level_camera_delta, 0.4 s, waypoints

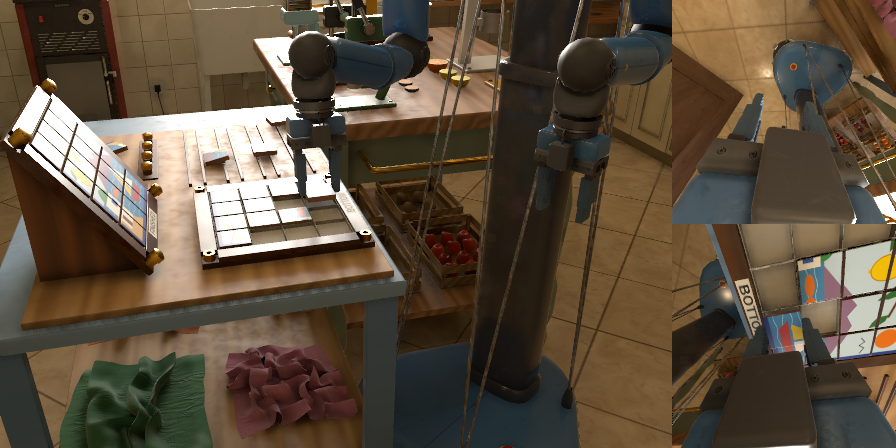R -36 464 1040, 3 99 -13, -97 0 -24, 49. L 352 450 916, 1 100 0, -70 0 71, 56. Base. Camera 1399, -1 46 89, 100 1 0

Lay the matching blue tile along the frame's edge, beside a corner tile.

R500510500500500500496 L500500500 B500500500
